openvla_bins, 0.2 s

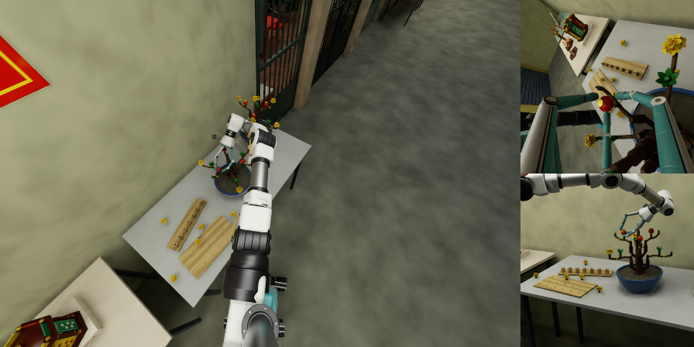R -249 -28 1117, -37 91 19, 33 -6 94, 39, tips 0 -26 198, 22 12 199, -23 13 199. Base. Head -83 58. Camera 1256, 0 -53 -85

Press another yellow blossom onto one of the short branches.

128 128 128 128 128 128 62 128 128 128 128 129 129 128 128 128 128 128 128 128 128
